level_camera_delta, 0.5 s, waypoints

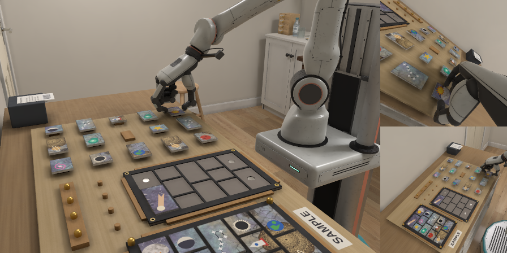R -54 416 1116, 0 100 0, -92 0 -38, 30, tips 23 31 156, 23 102 158, 9 62 105, -14 57 94, -30 55 85. Base. Camera 442, 0 39 92, 100 0 0

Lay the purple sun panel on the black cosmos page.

R500500500500499500493t500505499i500496499m500500498r500500500l500500499 B499499500
